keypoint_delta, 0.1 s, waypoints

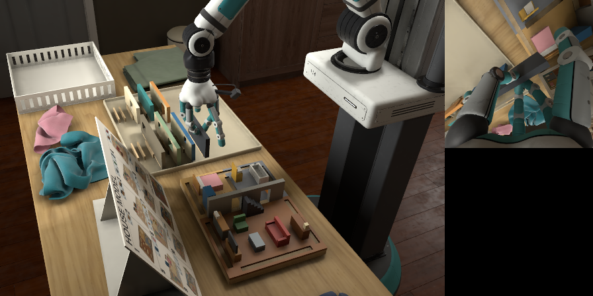R -39 708 1036, 1 100 -6, -92 -1 -39, 8, tips 0 -13 146, 89 -29 145, 7 10 146, -7 9 146, -100 -33 140. Base. Camera 867, 2 60 80, 100 -3 0

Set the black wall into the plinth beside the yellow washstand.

R575533423495499498510500504t500515491i500500500m493490492r506488492l500500500 B500501500
